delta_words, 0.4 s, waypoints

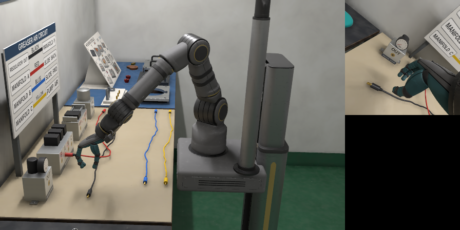R -258 644 1221, -1 100 -7, -97 1 23, 26, tips 12 20 104, 20 59 106, 5 59 105. Base. Camera 1558, 1 35 93, 100 -3 0

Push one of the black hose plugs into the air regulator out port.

R right 4 down 3 near 20 tipaway 1 ccw 12 tipleft 1 close 1t499500500i500500500m500500500
